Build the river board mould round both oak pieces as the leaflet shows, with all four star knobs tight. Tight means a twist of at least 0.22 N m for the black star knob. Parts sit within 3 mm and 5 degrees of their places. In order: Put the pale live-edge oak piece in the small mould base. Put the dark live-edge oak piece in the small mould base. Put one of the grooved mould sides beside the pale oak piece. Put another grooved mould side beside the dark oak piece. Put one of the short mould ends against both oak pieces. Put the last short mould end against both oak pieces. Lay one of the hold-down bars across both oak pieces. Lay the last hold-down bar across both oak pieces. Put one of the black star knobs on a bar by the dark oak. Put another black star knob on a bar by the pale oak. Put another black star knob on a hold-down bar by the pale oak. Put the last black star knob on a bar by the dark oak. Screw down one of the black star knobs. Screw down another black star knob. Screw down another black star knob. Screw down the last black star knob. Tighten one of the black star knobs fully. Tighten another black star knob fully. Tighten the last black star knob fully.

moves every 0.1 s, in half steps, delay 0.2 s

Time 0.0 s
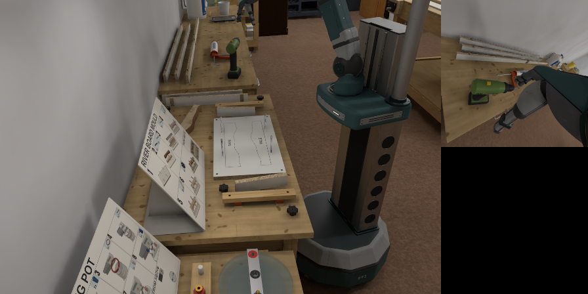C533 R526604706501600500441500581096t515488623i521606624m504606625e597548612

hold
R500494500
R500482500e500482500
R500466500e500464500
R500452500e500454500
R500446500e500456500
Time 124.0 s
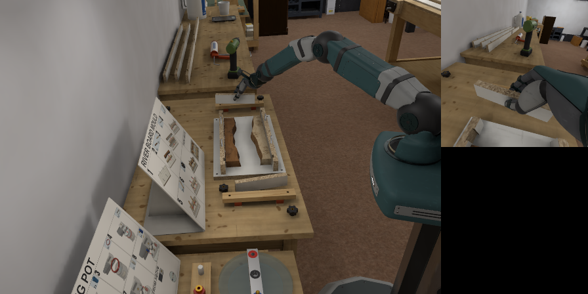C533 R506660605441581507511500599012t515533624i523561625m506560625e576574506

R480486395499488498500
R481494390499488498500
R480496388499488498500
R478496389499486498500
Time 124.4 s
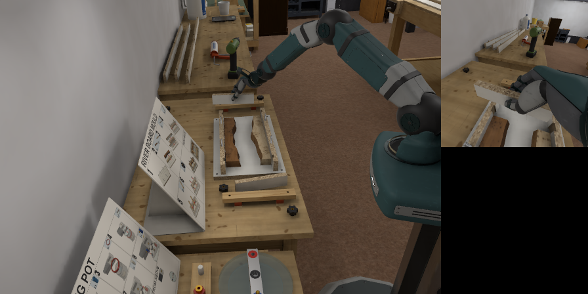C533 R503655585441581503504500600012t515533624i523561625m506560625e576560496

R478496389500486500500
R478498389500486500500
R478498389497486500500
R478496389497484500500
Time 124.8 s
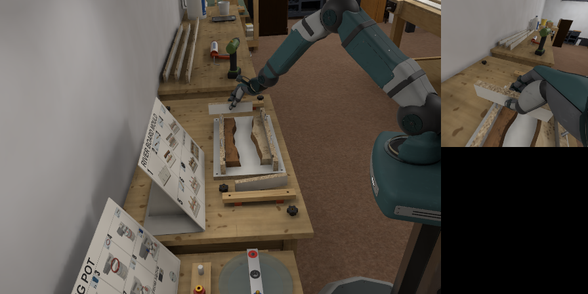C533 R499654562441581497494499600012t515533624i523561625m506560625e575550487

R478496389499484498500
R477496388500482500500
R478496389500482500500m499486493
R478496389499482498500
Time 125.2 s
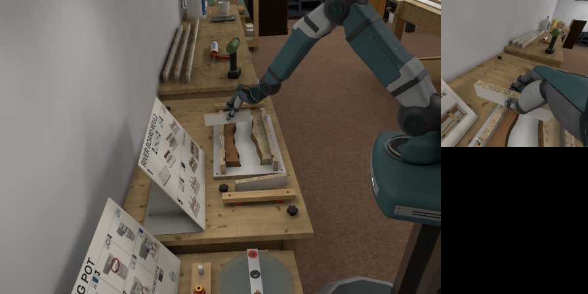C533 R495653539442581490483500599012t515533624i523561625m506560625e575544477

R478496389497482500500
R478496389498480501500
R477496388500480500500
R477494388500478500500t502525491
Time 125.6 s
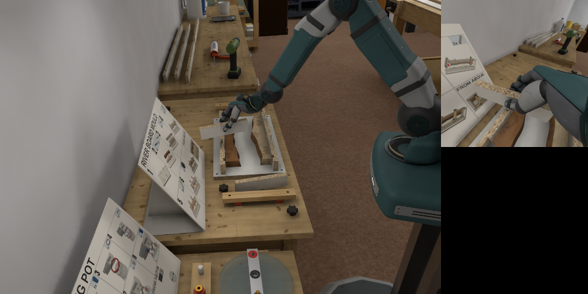C533 R492652516444581482470500595012t515533624i523561625m506560625e574539468

R478494389500480500500
R481496397498480501500
R484498407497482500500
R487496428499486498500
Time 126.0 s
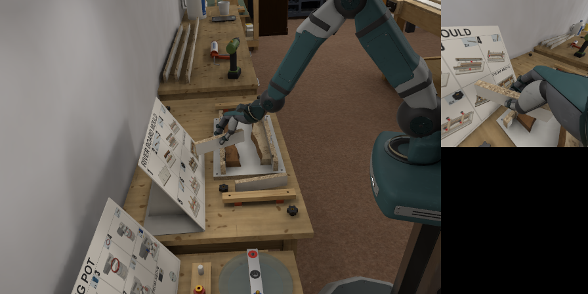C533 R488651493447581475456500590012t515533624i523561625m506560625e574537460

R489496448500490500500
R494498472
hold
hold
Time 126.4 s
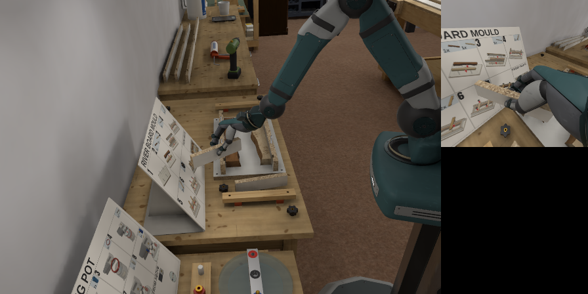C533 R486651479450581470448500585012t515533625i523560625m506560625e573536456

R499500498500500500500
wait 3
R498500501
hold
Rm499485492
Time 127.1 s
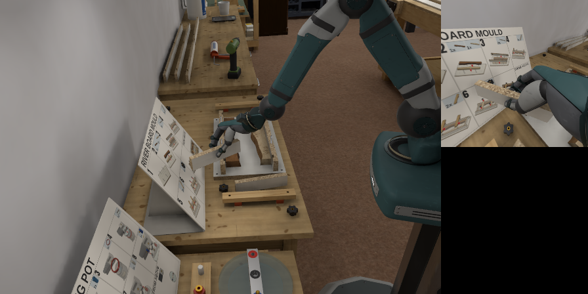C533 R485651479450581469448500585012t515533625i523560625m506560625e573536455

hold
hold
B500500496
B500500487
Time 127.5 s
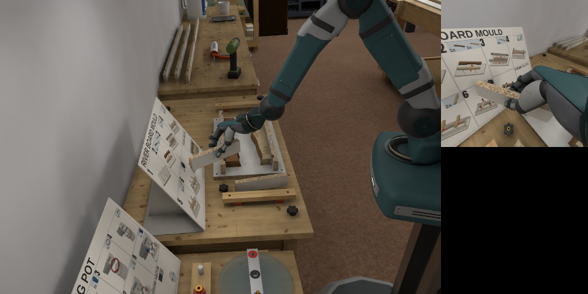C533 R485651479450581469448500585012t515533625i523560625m507560625e573536455

B500500473
R501498502 B500500460
B500500448
R501500502 B500500438
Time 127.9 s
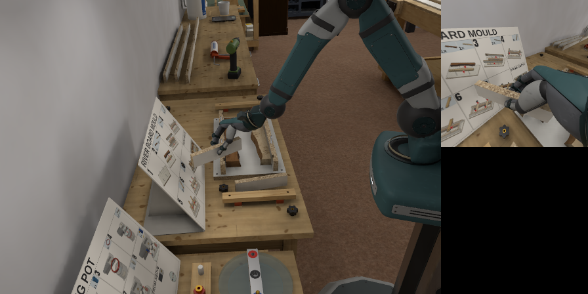C533 R488651487448581472452500588012t515533625i523560625m507560625e575536460

B500500430
R501500502 B500500425
B500500424
B500500425
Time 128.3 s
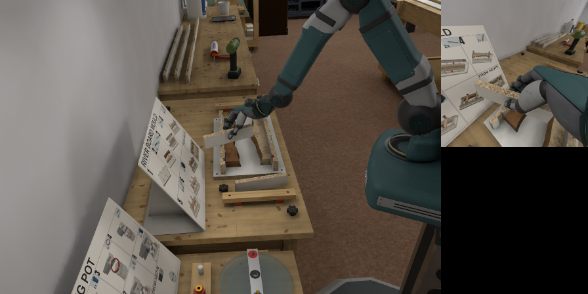C533 R500651513444581482470500595012t515533625i523560625m507560625e581536471

B500500429
B500500434
B500500444
B500500455
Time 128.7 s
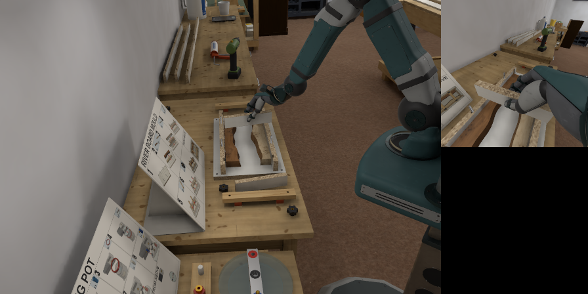C533 R521651540441581495492500600012t515533625i523560625m507560625e590536481

B500500467
R499500498 B500500480
B500500491
R499498498 B501500490
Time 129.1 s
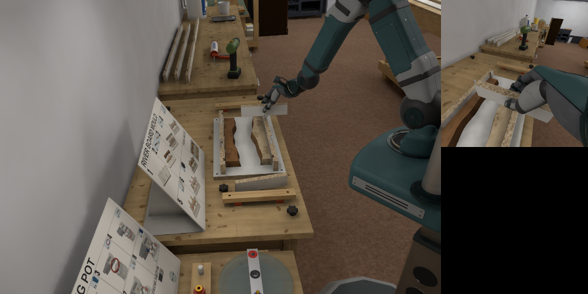C533 R535651553441581502504500600012t515533625i523560625m507560625e595536485

B502500479
R501500502 B503500465
B504500453
R501500502 B505500442
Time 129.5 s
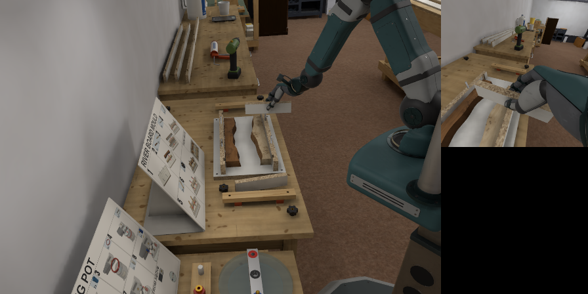C533 R540651558441581505509500600012t515533625i523560625m507560625e598536488

B506500434
B506500427
R503498500 B506500423
R503498500 B507499422
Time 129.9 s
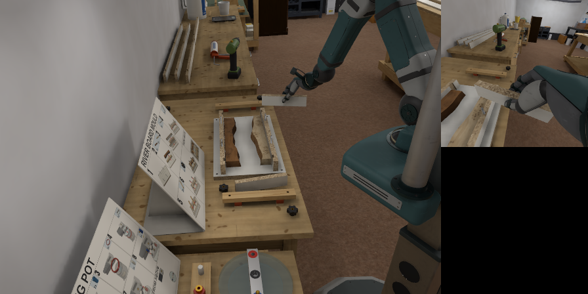C533 R562651574443581515526500597012t515533625i523560625m507560625e607536495

B507500424
B506500428
B506500433
B505500440
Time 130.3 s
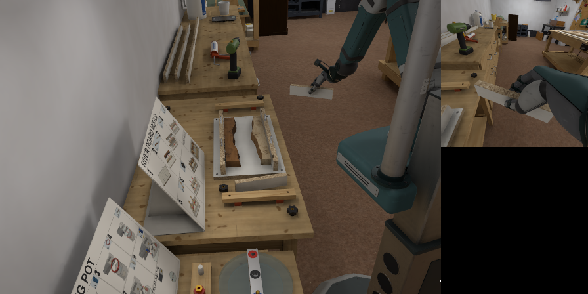C533 R595651589448581528547500588012t515533625i523560625m507560625e620536502

R500500500t501525490i499490496 B504500451
B503500462
R499498498 B503500475
B501500488
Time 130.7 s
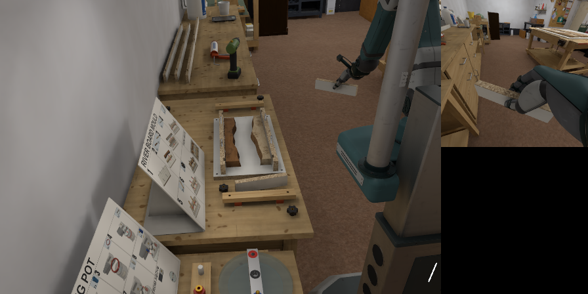C533 R620651595453581536561500579012t515533625i524560625m507560625e630536504

R497500500
hold
hold
hold
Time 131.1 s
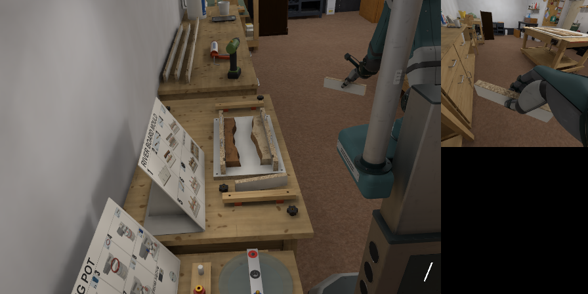C533 R625651595455581537564500577012t515533625i524560625m507560625e631536505

hold
hold
R479502498500496500500
R454504499500490500500
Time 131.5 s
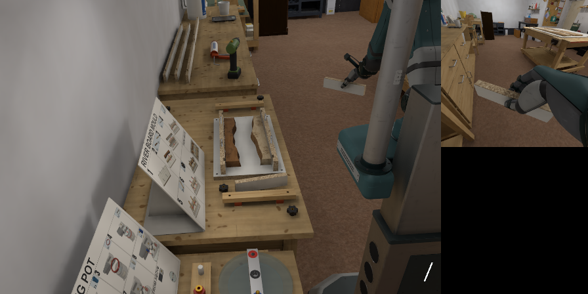C533 R625651595455581537564500577012t515533625i524560625m507560625e631536505

R426506497500484500500
R408506496500480500500
R395508496500478500500
R388510496500478500500
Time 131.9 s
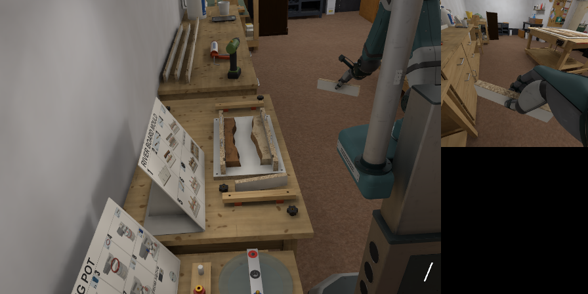C533 R613652595452581533557500582012t515533625i524560625m507560625e626537506

R385510495500478500500
R385508495500478500500
R386510494500478500500
R385510495500478500500
